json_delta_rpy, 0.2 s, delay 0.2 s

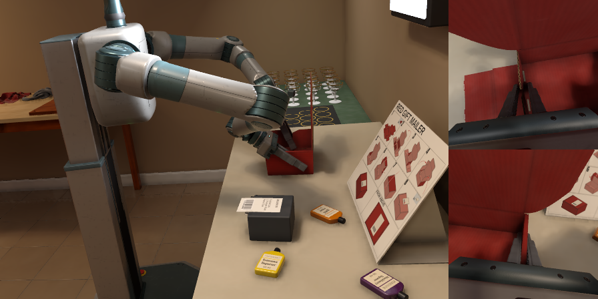R 607 -109 32, 77 -19 -60, -23 -97 0, 9. L 624 132 19, 36 -9 -93, -25 -97 0, 25. Base. Camera 320 -1439 632, 2 93 -36, 99 -6 -11

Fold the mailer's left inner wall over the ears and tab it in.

{"right": {"position": {"x": -0.4, "y": -0.2, "z": 0.3}, "grip": 0.05}, "left": {"position": {"x": 3.8, "y": 6.6, "z": 38.0}, "rotation": {"roll": 0.8, "pitch": 2.8, "yaw": -0.9}}}
